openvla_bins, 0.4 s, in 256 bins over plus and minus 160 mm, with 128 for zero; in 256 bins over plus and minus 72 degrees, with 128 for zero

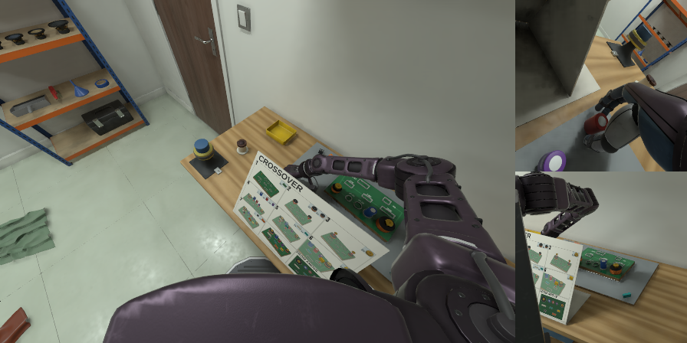R 128 51 749, 0 54 84, -94 -30 19, 39, tips 13 14 104, 20 65 106, 5 65 105, -8 33 55, -18 33 50. Base. Camera 695, 0 -54 -84

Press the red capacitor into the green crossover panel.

128 128 128 128 128 128 88 128 132 128 128 123 128 128 124 128 128 128 128 128 128 128 128 128 128
